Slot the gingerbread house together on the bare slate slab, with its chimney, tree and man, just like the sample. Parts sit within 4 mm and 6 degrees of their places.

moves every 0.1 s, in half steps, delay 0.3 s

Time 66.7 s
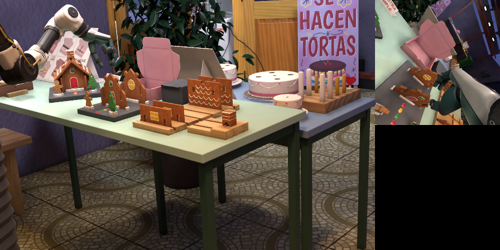C515 R417577764526595481571495570031t515523624i523570626m506570625r491540566l479539559e356565691

B499490500
B498482500
B498475500
B498468500
B497463500
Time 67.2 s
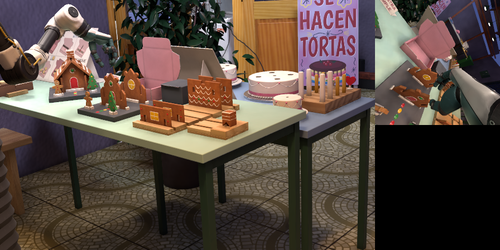C515 R418576764526595481571495570031t515523624i523570626m506570625r491540566l479539559e358565690

B496457500
B496454500
B496451500
B496451499
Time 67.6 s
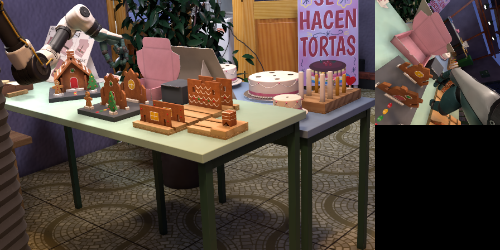C515 R430577759526595481571495570031t515523624i523570626m506570625r491540566l479539559e370565685

B496450499
B496451500
B496452500
B496456500
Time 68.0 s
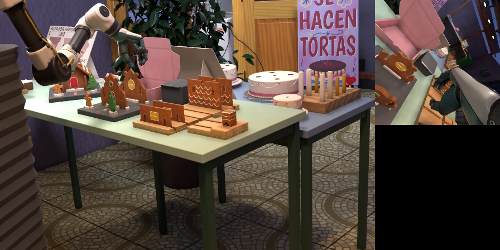C515 R449577751526595481571495570031t515523624i523570626m506570625r491540566l479539559e389565678

B497461500
B497466500
B498473500
B498480500
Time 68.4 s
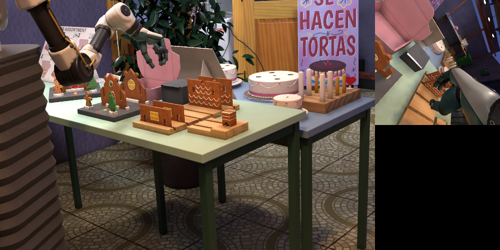C515 R470577743526595481571495570031t515523624i523570626m506570625r491540566l479539559e411565669

B499487500
B500494500
hold
hold
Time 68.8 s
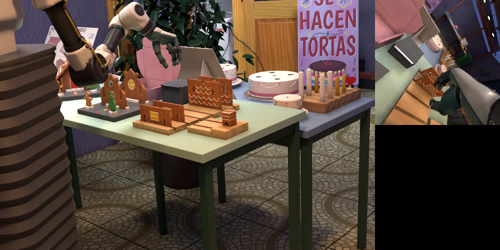C515 R480577739526595481571495570031t515523624i523570626m506570625r491540566l479539559e419565666

hold
hold
hold
hold
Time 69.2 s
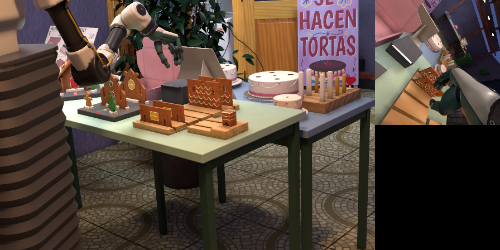C515 R480577739526595481571495570031t515523624i523570626m506570625r491540566l479539559e419565666

hold
hold
R490516472506500508500
R485536442514498514500
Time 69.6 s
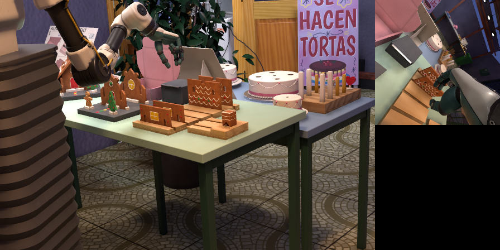C515 R481577739526595481571495570031t515523624i523570626m506570625r491540566l479539559e420565666

R481548424516498518500
R481546424518498518500
R479546428518498520500
R479546430516498520500
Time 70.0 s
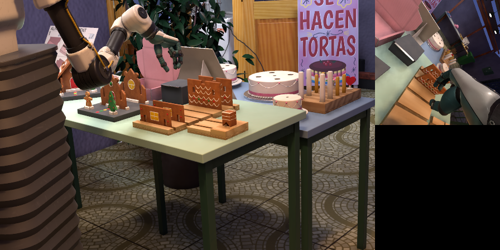C515 R479581734521597485571495570031t515523624i523570626m506570625r491540566l479539559e422566656

R479546432516498520500
R481542438514498518500
R487526460510498512500
R492510484
